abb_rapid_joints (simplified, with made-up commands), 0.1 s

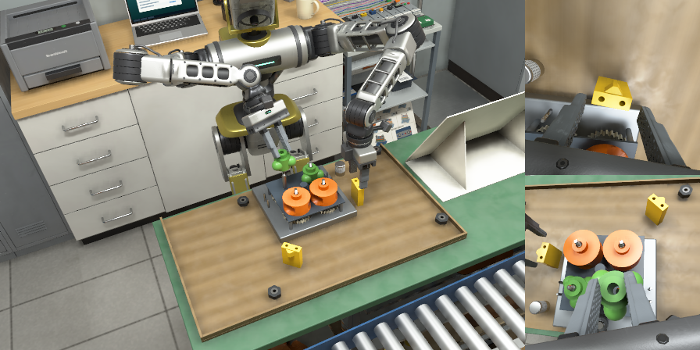R joints 128 31 -110 125 -99 61 78, 423 -40 205, 55 21 -81, 36 -93 0, 27. L joints 115 31 -121 92 -69 72 142, 482 154 100, 1 0 -100, 100 1 1, 59. Torso joints 414. Base. Camera 1457 -288 1065, -74 14 -66, 26 96 -9
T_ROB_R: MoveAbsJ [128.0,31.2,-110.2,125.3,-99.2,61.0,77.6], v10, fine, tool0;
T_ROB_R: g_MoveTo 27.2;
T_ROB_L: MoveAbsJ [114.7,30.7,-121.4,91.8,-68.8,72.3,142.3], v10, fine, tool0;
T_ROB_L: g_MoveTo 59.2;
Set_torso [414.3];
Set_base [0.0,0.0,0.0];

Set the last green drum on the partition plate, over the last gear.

T_ROB_R: MoveAbsJ [126.6,30.7,-111.1,125.7,-101.6,60.5,79.1], v80, fine, tool0;
T_ROB_R: g_MoveTo 16.4;
T_ROB_L: MoveAbsJ [113.5,30.5,-121.8,91.9,-69.7,71.0,142.8], v80, fine, tool0;
